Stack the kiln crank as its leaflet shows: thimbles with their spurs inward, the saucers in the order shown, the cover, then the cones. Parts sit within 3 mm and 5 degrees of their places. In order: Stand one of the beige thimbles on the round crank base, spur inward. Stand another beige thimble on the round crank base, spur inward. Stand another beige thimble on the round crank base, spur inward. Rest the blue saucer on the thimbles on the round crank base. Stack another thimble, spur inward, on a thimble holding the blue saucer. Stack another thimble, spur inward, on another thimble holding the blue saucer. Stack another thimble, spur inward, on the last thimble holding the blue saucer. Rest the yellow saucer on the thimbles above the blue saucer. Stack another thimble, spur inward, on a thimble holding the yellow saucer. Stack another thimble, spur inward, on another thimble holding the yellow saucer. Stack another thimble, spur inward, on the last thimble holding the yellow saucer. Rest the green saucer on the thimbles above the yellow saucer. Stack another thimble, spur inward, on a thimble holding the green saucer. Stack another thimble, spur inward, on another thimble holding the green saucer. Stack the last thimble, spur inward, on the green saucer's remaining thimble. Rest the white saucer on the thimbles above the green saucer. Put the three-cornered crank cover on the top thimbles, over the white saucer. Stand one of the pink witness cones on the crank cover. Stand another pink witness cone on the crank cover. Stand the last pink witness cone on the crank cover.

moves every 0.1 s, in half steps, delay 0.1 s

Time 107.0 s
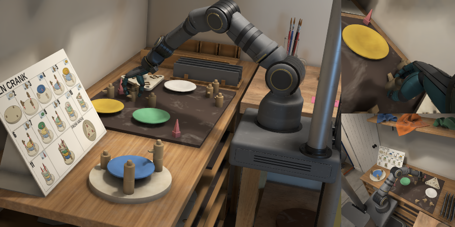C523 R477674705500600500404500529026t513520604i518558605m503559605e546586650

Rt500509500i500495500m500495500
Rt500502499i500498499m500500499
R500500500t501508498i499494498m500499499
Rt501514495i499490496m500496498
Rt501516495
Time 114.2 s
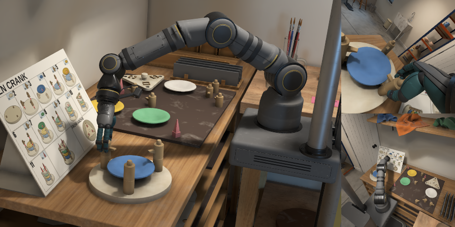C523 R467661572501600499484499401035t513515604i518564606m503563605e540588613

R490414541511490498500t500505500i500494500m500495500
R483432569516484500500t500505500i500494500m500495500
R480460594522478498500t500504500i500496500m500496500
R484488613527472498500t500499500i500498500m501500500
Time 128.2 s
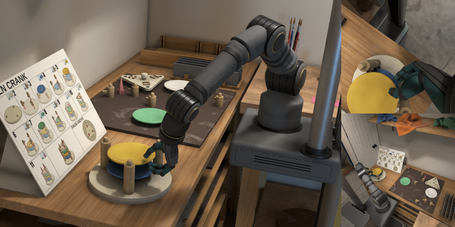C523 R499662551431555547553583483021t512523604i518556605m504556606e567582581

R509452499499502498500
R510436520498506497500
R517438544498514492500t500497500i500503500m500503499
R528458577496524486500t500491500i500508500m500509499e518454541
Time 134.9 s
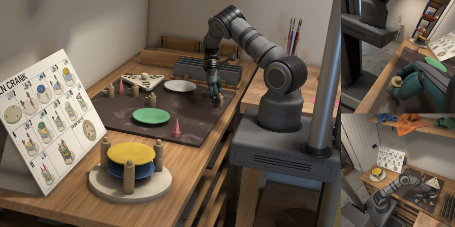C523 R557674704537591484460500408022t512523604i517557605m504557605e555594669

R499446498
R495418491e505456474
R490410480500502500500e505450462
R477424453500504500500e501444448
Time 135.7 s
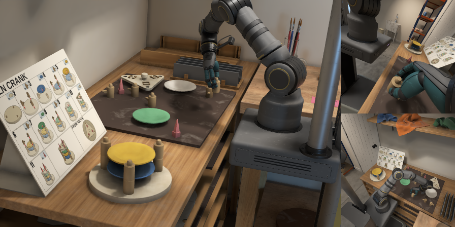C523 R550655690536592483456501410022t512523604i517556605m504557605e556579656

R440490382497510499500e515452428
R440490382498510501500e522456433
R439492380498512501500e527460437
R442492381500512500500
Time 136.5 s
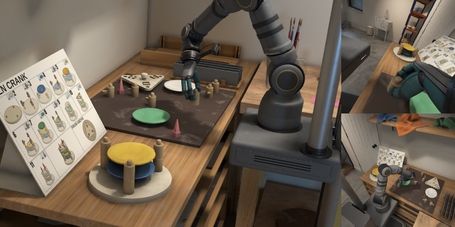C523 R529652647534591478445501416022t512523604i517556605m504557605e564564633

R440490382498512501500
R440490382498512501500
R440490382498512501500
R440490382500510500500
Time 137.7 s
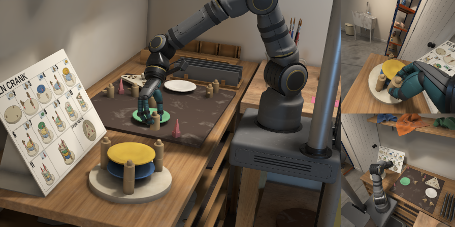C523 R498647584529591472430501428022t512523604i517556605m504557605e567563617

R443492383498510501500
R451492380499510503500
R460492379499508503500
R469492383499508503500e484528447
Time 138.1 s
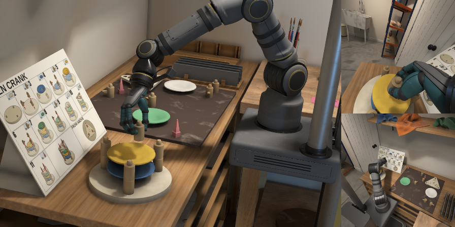C523 R489646562528591470426501432022t512523604i517556605m504557605e562567610

R479494391498506501500
R486496415498506501500
R492498444
R495498473t500514496
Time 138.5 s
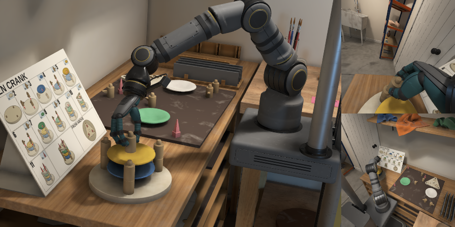C523 R485645544527591469424500435022t512523604i517556605m504557605e559572601

hold
hold
hold
R499500503
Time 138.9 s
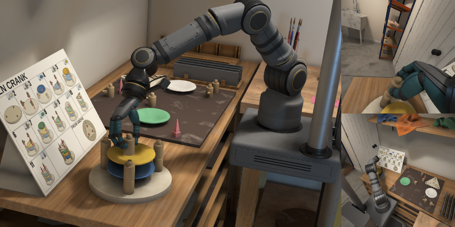C523 R485645542526591469424500435021t511523604i517556605m504557605e559573600

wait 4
R500498504
hold
hold
hold
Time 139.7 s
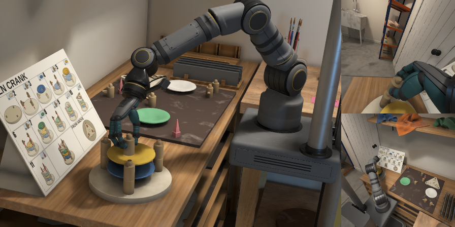C523 R485645542526591469424500435021t511523604i517556605m504557605e559573600

R504508502504500502500
R507518500508498505500
R507524500
R503526501
R501524502501500502500
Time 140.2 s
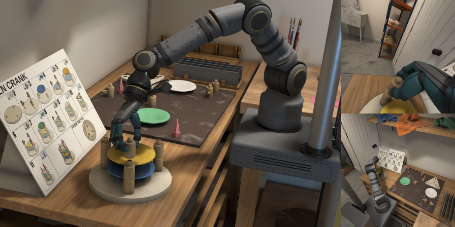C523 R485648542524593472424500435021t511523604i517556605m504557605e559573599

R499520503
R501516502
R501512502
R499508503t502514496
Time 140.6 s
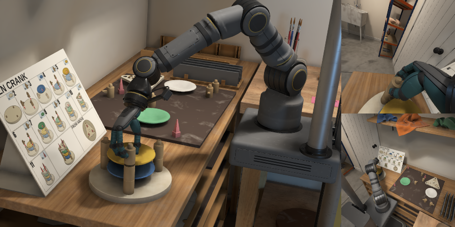C523 R485652542524593472424500435021t511523604i517556605m504557605e558574599

hold
hold
hold
Rt501507498i500495499m500498499
Rt499500500i500499500m500499500
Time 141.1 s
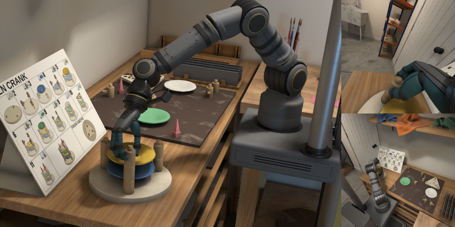C523 R485653542524593472424500435023t512522604i518557605m504557605e558574599

Rt500499500i500501500m500501500
Rt500499500i500502500m500502500
Rt500499500i500502500m500503500
Rt500498500i500503500m500503500
Rt500497500
R501498502
Ri500501500
Ri500501500
R500480504t501496500i500504500m500504500
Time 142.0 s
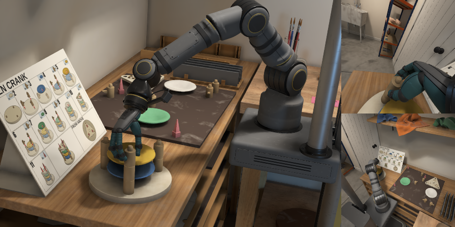C523 R485653542524593472424500435031t512518604i518561605m503561605e558574599

R500448507500502500500
R496428521501506502500
R494430544501512502500
R489454574504520502500
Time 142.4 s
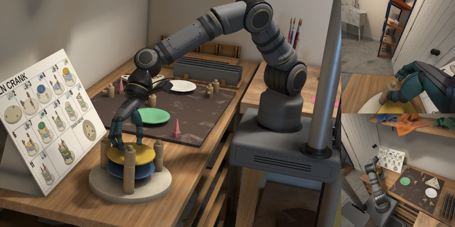C523 R485644544523593472423500436038t513514604i518565605m503565605e560572600

R485482603505528504500
R482502621507532503500
R481512626507534503500
R478516630508536502500e517484525
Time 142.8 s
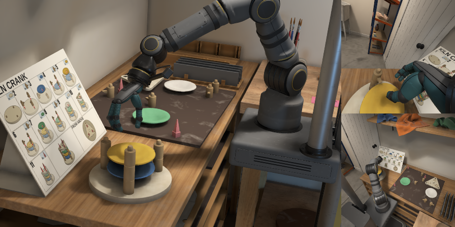C523 R482642564515595471412500453038t513514604i518565605m503565605e566565607

R479516632508536502500e515488521
R481516631508536502500e511490519
R481514631509536504500
R480514629508536502500
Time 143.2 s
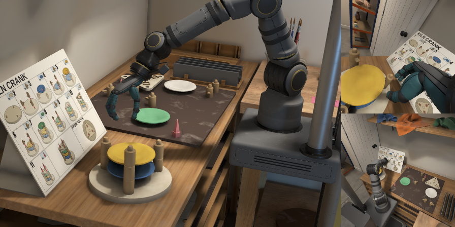C523 R478644584508596473404500471038t513514604i518565605m503565605e568564610

R480516629510536501500
R478516630510536501500
R478516630510536501500
R478514630507536500500
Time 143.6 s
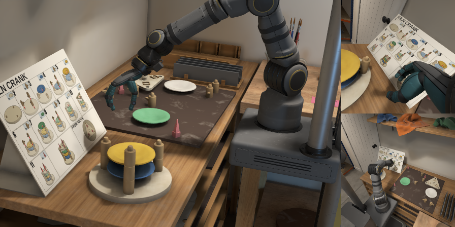C523 R474647610501598478400500496038t513514604i518565605m503565605e567563614

R479514627509536499500
R479514627509536499500e471516501
R479516627509536499500e465520500
R480516629509536499500e459524502
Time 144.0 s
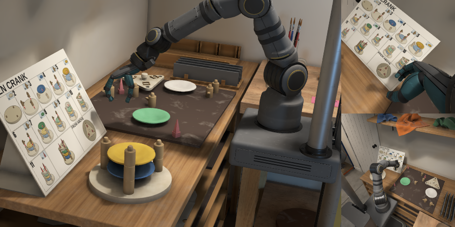C523 R470650633497598483402500518038t513514604i518565605m503565605e561566615

R480514629509536499500e455530504
R478514630508536498500
R477514628508536498500
R477516628510536497500
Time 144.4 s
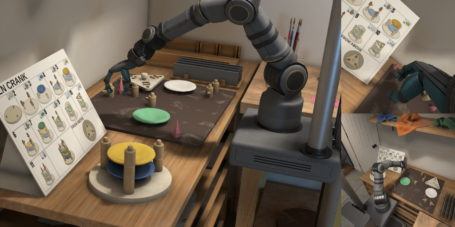C523 R466653656495599488408500539038t513514604i518565605m503565605e553572617

R479516627510536497500
R479516627508536498500
R477514628507536496500
R477514628507536496500
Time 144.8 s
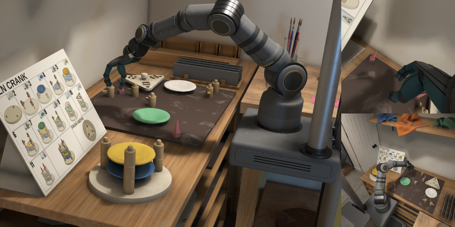C523 R462656676496600493417500556038t513514604i518565605m503565605e545579619

R477514628507536496500
R478516626507536496500
R479514620507534496500
R483514599505528497500
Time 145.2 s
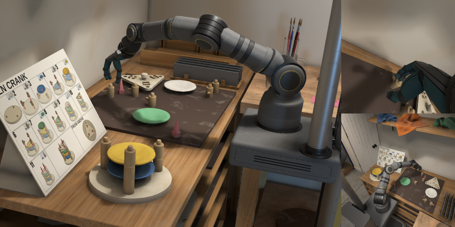C523 R458658699499600498432501573038t513514604i518565605m503565605e535594628

R488510573503520498500
R493506542502512499500
R495502519
hold
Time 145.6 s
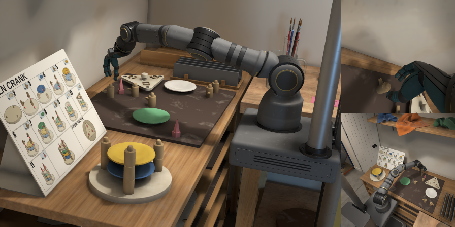C523 R456660711501600499441501581038t513514604i518565605m503565605e533606640

hold
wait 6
R502498499
hold
hold
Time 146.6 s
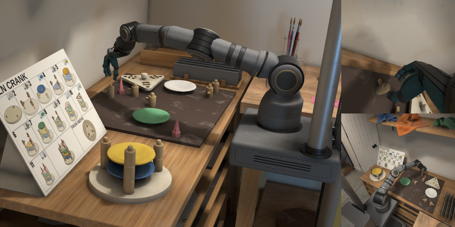C523 R456660711500600500441500581038t513514604i518565605m503565605e533606640

hold
R499522503
R498546504
R498566504500498500500
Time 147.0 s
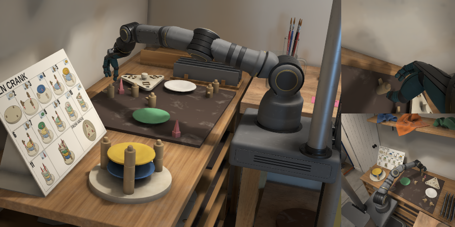C523 R456662711500600500441500581038t513514604i518565605m503565605e533607640

R498566501
R500554500
R500534500
R500516500
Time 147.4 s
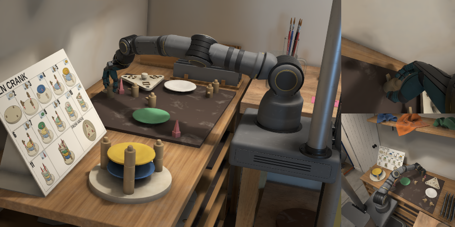C523 R456673711500600500440500580038t513514604i518565605m503565605e532612641

R501504502
hold
Rt500503500i500497500m500498500
Rt500509500i500492500m500492500
Rt500512500i500488500m500489500
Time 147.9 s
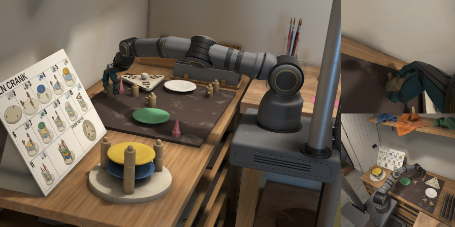C523 R456674711500600500440500580038t513514604i518564605m503565605e532613642

Rt500511500i500488500m500489500
Rt500499500i500499500m500501500
Rt501505498i499497498m500501499
Rt501513496i499494497m500500498
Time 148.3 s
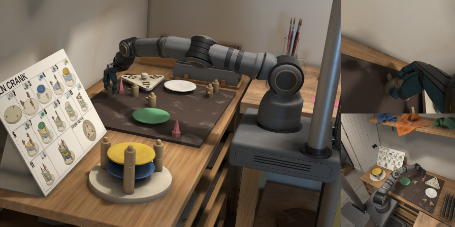C523 R456674711500600500440500580023t512521605i518556606m503556606e532613642

Rt502515496i499491497m500497499
Rt501515496i500489497m500495499
hold
hold
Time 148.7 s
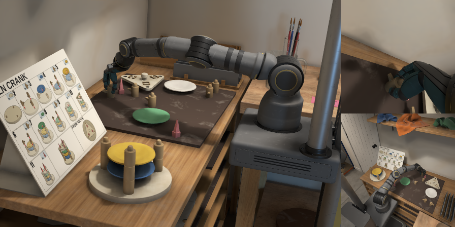C523 R456674711500600500440500580021t513523604i518557605m503557605e532613642

hold
R500478500e500496493
R499454498
R500426493503498501500
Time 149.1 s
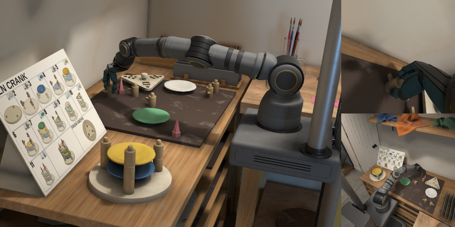C523 R456672711500600500440500580021t512523604i518556605m503557605e532612641

R501410483503494501500
R504416460500482500500
R506436433499466498500
R509462403499452498500
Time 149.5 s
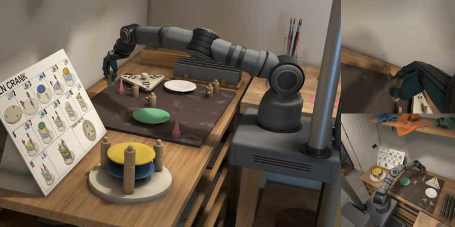C523 R456659708500600501437499578021t512523604i518556605m503557605e533605637

R510478382500444500500e532412436
R511488372500438500500
R512490369499436498500
R512490369499436498500
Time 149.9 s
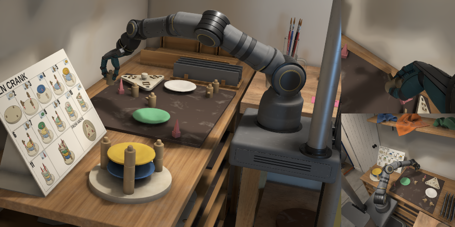C523 R457654689499600501416499554021t512523604i518556605m503557605e538589627

R511488372499438498500
R510488370499438498500
R510488373499436498500e535462488
R511488372499436498500e529470487
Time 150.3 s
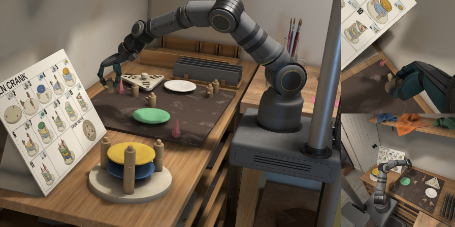C523 R459652666500600501402499518021t512523604i518556605m503557605e546577623

R510488373499436498500
R511490372499438498500
R508490371499436498500
R511488372497436499500
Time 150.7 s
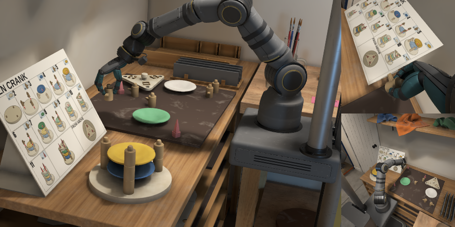C523 R461651643500600501402500479021t512523604i518556605m503557605e551572621

R510488373497436499500
R511488372499438498500
R510490373500438500500t503514496m501495498
R510488373500438500500e489514474
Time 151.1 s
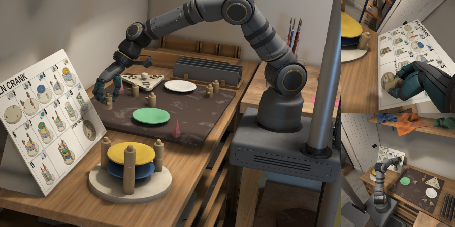C523 R463649620500600501418501443021t512523604i518556605m503557605e553572619

R510488373497438499500
R511488372499436498500
R512490373499438498500
R511490379500440500500
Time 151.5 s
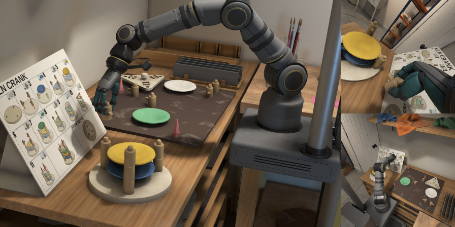C523 R465647596500600501446501416021t514523604i518556605m504557604e550575615

R510490389498446501500
R507492414498458501500
R505494443497472499500
R502496473
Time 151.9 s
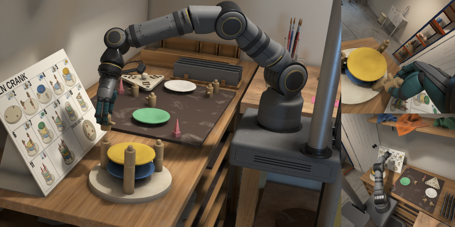C523 R467645576500600501477501403021t514523604i518556605m504557604e546581610

R501498490500494500500
R500498500500498500500
R501498502
hold
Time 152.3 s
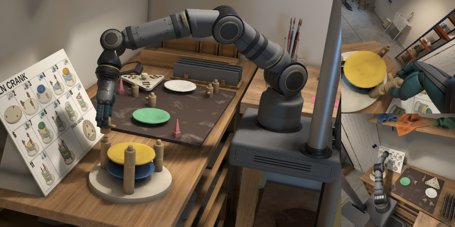C523 R467645572500600501483501401021t514523604i518556605m504557604e544583609

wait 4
R500498504
hold
Rt500515496m500496499
hold
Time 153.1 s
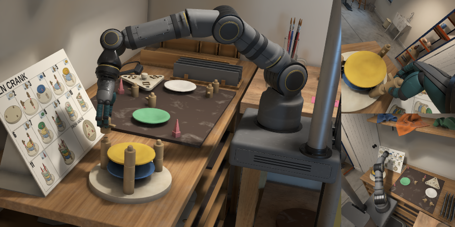C523 R467645572500600501483501401021t514523604i518556605m504557604e544583609

hold
R502508503498500501500
R505518504
R505524504
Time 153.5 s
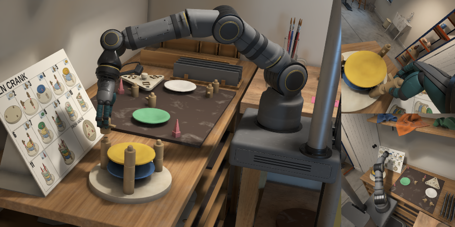C523 R467647573500600500483500401021t512523604i518556605m504557605e544583610

R502524503
R500522504
R500520504
R501516502
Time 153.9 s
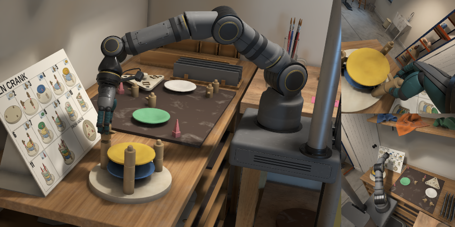C523 R467651573500600500483500401021t512523604i518556605m504557605e544583610

R501512502
R501508502
hold
Rt503514496
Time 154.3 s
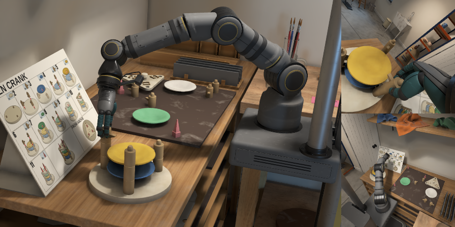C523 R467653573500600500483500401021t512523604i518556605m504557605e543584610

hold
hold
R501500502500504500500
R501500502500508500500t501511497i499492498m500496499e508494493
R501500502498508501500t500504499i500497499m500499499e508494493
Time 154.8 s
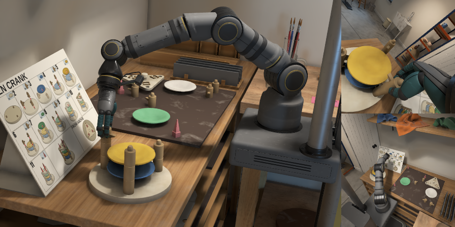C523 R467653573500600500483500401021t513523604i518556605m504557605e543584610

Rt500499500i500501500m500501500
Rt500499500i500501500m500502500
Rt500498500i500502500m500502500
Rt500498500i500502500m500503500
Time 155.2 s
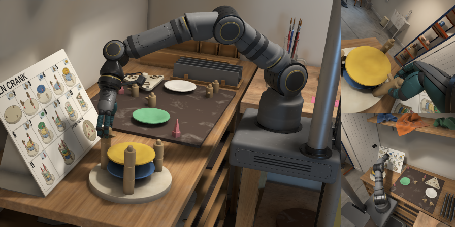C523 R467653573499600500479499402025t513521604i518558605m504559605e544583609

Rt500497500i500503500m500503500
Rm500501500
R500494504t500497500i500503500m500502500
R501466506t500495500i500504500m500504500
R504436511500502500500
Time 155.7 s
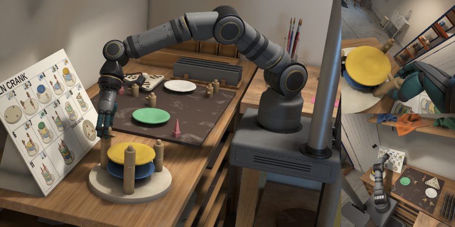C523 R467652573499600500479499402032t512517604i518562605m504562605e544583609

R511426530500506500500
R520440556500510500500i499501500
R528472586500516500500
R535496608500518500500
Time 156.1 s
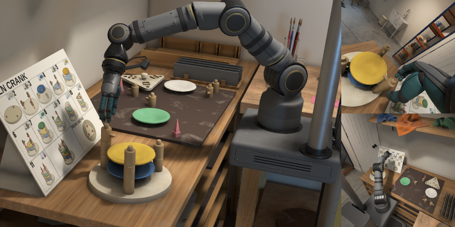C523 R470641579499600500475499403038t512514604i518565605m504565605e549577611

R540512621501522497500
R542516624501522497500e536464532
R543518626501522497500e534470529
R542518624500522500500
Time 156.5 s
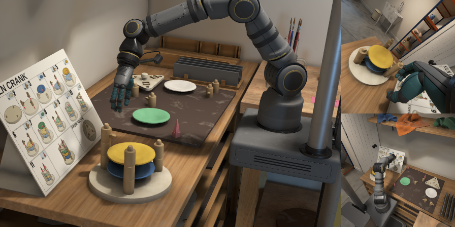C523 R477643600499600500463499407038t512514604i517565605m504565605e556570618

R539520626500524500500
R534520626500524500500
R530520627502526499500
R525522627501526497500
